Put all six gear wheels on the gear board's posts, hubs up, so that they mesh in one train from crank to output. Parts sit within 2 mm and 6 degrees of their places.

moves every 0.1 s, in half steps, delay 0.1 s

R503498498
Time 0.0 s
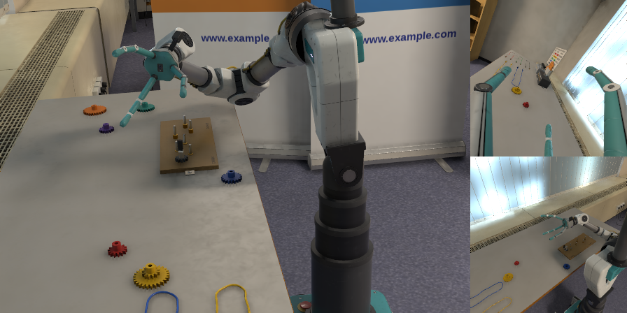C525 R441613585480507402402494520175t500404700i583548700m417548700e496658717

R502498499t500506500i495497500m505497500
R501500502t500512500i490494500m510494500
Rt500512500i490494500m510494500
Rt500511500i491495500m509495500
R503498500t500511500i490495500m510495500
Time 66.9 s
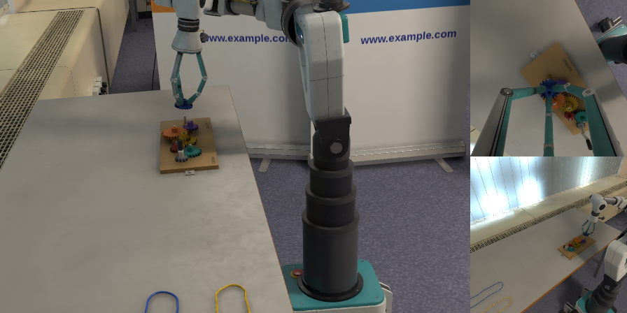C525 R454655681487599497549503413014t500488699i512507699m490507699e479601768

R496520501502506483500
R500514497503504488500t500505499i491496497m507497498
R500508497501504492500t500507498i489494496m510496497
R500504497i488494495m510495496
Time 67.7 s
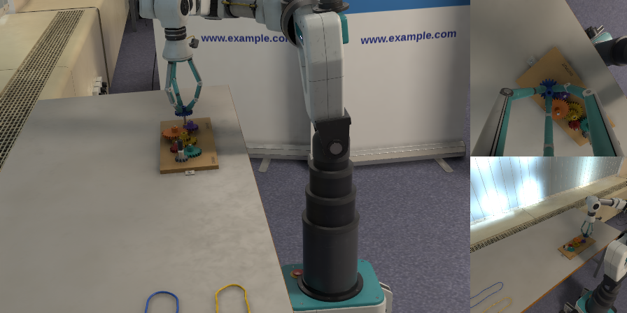C525 R453661683501600498544498410013t500488699i512507699m490506699e478604767

Rt501504499m506498498
Rt500503499i494497498m505498498
Rt500502499i495497498m504499498
R503498498i496498499m504499499
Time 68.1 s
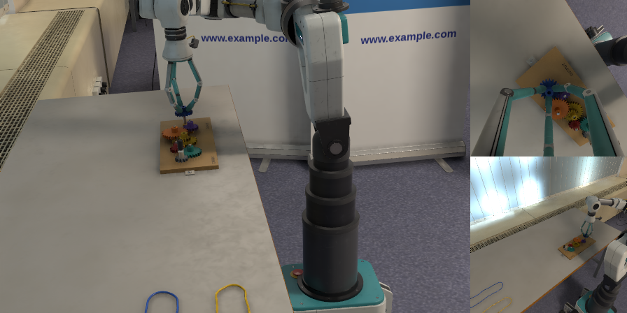C525 R453661683500600498544498410013t500488699i512507699m489506699e478604767

hold
R504496499t500505499i491495497m507497498
Rm508497497
hold
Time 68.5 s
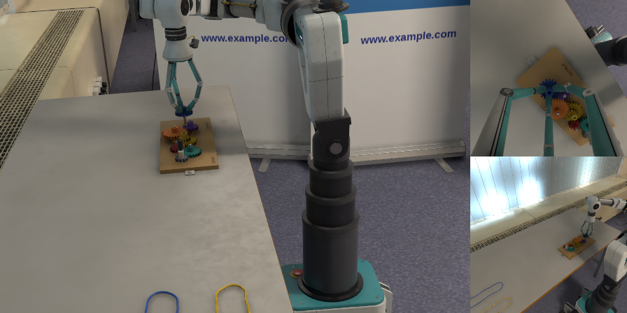C525 R453661683500600498544498410014t500488699i513508699m489507699e478604767

Rt500503499i493496498m506498498
Rt500502499i495497498m504499499
R502498496t500501499i496498498m502499499
R502502496i496499499
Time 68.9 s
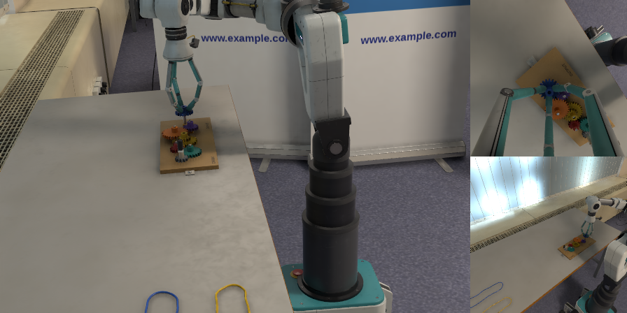C525 R453661683500600498544498410014t500488699i513507699m490507699e478603768

R501504494500502500500t500503499i494497498m504499499
R501508494t500506498i490494496m509496497
R502512496t500508497i487492495m512494496
R502516496i487493495
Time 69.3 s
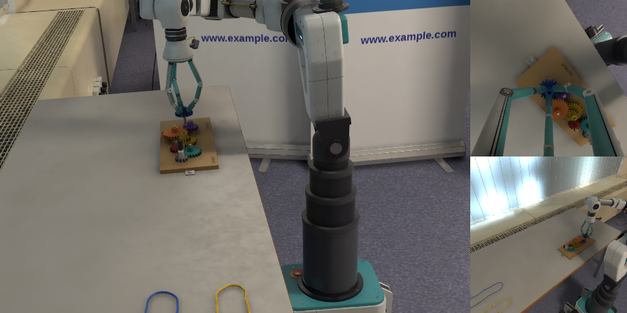C525 R453662683501600498543498410014t500488699i512508699m489507699e477604767

R503516498m511495496
R502518499
R503516498
R503512498
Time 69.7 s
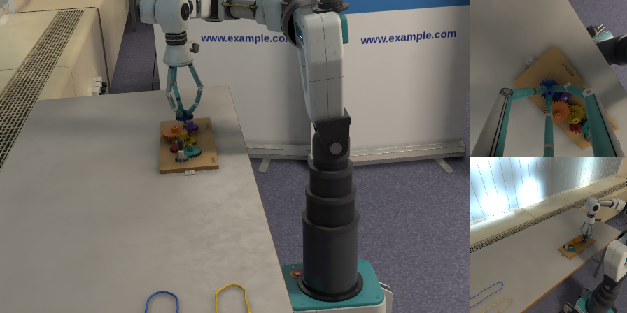C525 R453665683501600498543498410012t500489698i512507699m490506699e478605767

hold
Ri486492495m512495496
hold
Ri486493495
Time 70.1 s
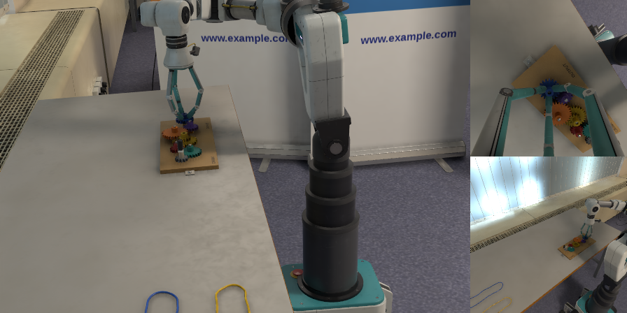C525 R453666683501600498543498410012t500489698i512507699m490506699e478606767

Ri487494495
R502502499
R502508499
R502512499
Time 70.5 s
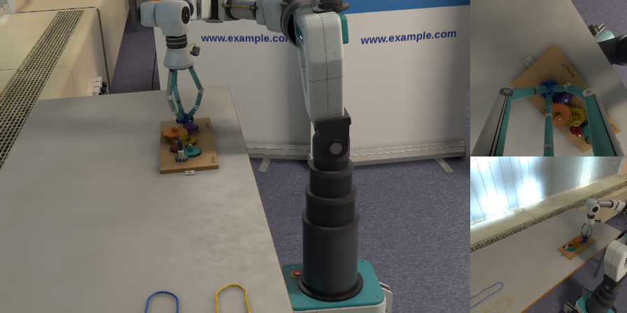C525 R453667683501600498543498410012t500489698i512507699m490506699e478606768

R502514499
R503510498
hold
Rt501507498i488493495m511496496
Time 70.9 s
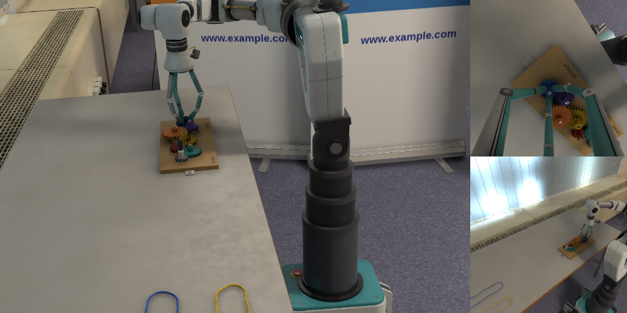C525 R453669683501600498543498410012t500489698i512507699m490506699e478607768

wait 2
R500502497t500503499i494497498m506498498
Rt500500499i499500500m500500501
Rt500499500i501501500m499500500
R502498499t500499500i501501500m498501500
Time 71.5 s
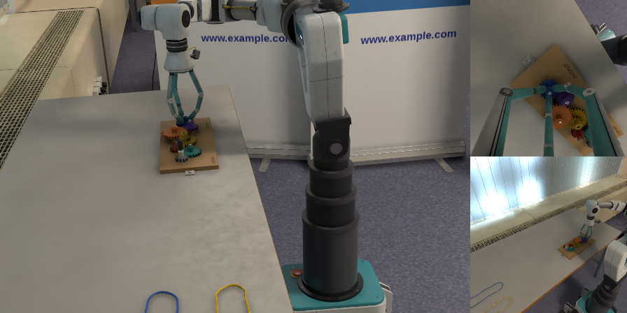C525 R453669683500600498543498410013t500488698i513507699m490506699e478607768

R502478499t500498500i502501500m497502500
R502448499t500497500i502502500m497502500
R498410497500500513500t500491500i507504500m491505500
R491386494498500527500t500486501i512507501m487507501
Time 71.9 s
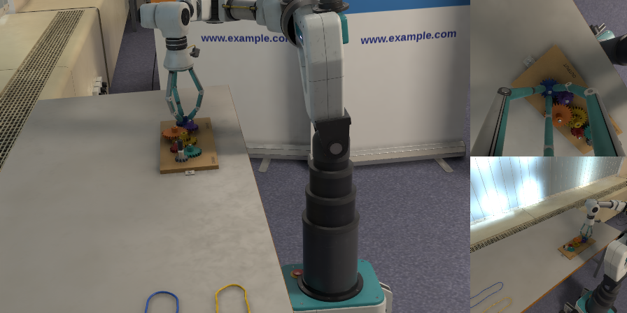C525 R453666683501600498543498410019t500485698i515509699m487508699e478606768

R478386494496500538500t500486501i511506501m487507501e515446513
R464400492496502541500t500491501e515452513
R454424490496502544500
R453448488496500541500
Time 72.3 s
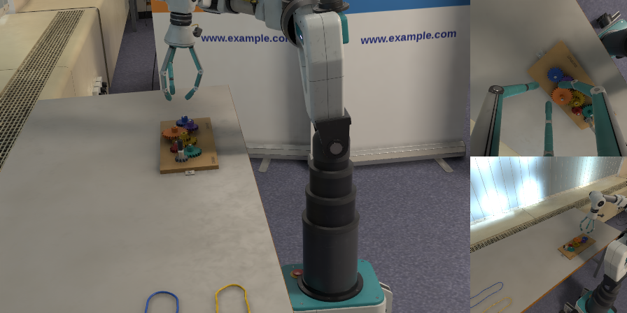C525 R448648682483598496543504410050t500469699i527516700m473516700e479598768

R468470491497500530500
R484486495
hold
hold
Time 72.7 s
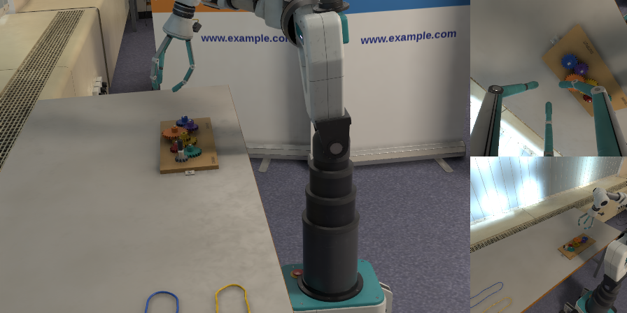C525 R441642681465594495541510409051t500468700i528516700m472516700e480595769

hold
hold
hold
hold
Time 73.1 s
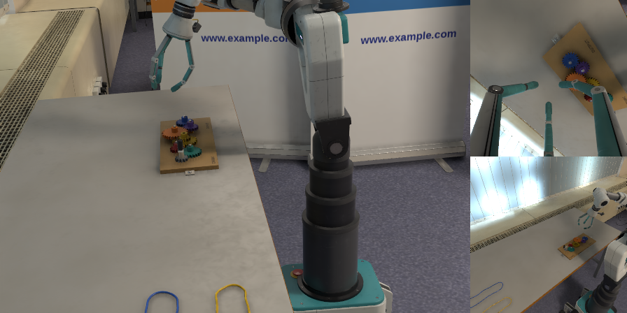C525 R440642681465593495541510409051t500468700i528516700m472516700e480595769

hold
hold
hold
hold
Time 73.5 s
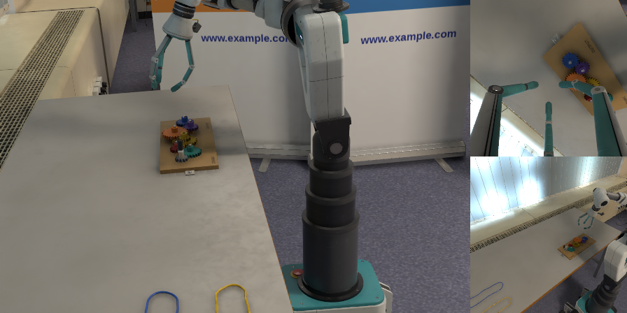C525 R440642681465593495541510409051t500468700i528516700m472516700e480595769

done
